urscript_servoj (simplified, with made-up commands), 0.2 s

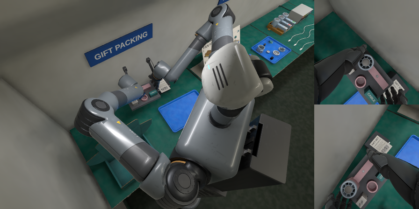R joints 78 93 -120 139 35 -46 -155, 461 -252 994, 55 52 -65, -16 -70 -70, 28, tips 58 103 74, 33 143 97, 6 152 102, -22 144 97. L joints 104 15 -114 93 87 -31 157, 490 -209 995, -24 -72 -66, -56 -45 69, 29, tips 58 -103 74, 33 -143 96, 6 -153 101, -22 -145 96. Torso joints 789. Base. Camera 126 270 1838, 21 -45 -87, -89 -45 2
right: servoj([1.3646, 1.6281, -2.1028, 2.4252, 0.6033, -0.7962, -2.7080])
right: rq_move(181)
right: set_thumb([0.058, 0.103, 0.074])
right: set_index([0.033, 0.143, 0.097])
right: set_middle([0.006, 0.152, 0.102])
right: set_ring([-0.022, 0.144, 0.097])
left: servoj([1.8120, 0.2602, -1.9918, 1.6271, 1.5232, -0.5448, 2.7388])
left: rq_move(179)
left: set_thumb([0.058, -0.103, 0.074])
left: set_index([0.033, -0.143, 0.096])
left: set_middle([0.006, -0.153, 0.101])
left: set_ring([-0.022, -0.145, 0.096])
set_torso([0.789])
set_base([0.000, 0.000, 0.0000])

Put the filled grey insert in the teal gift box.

right: servoj([1.3581, 1.6273, -2.0965, 2.4258, 0.5812, -0.7751, -2.6885])
right: rq_move(186)
right: set_index([0.033, 0.142, 0.097])
right: set_middle([0.006, 0.148, 0.107])
right: set_ring([-0.021, 0.134, 0.107])
left: servoj([1.8063, 0.2598, -1.9837, 1.6302, 1.5233, -0.5301, 2.7423])
left: rq_move(186)
left: set_index([0.034, -0.143, 0.096])
left: set_middle([0.006, -0.148, 0.105])
left: set_ring([-0.021, -0.135, 0.107])
set_base([-0.005, 0.000, 0.0000])
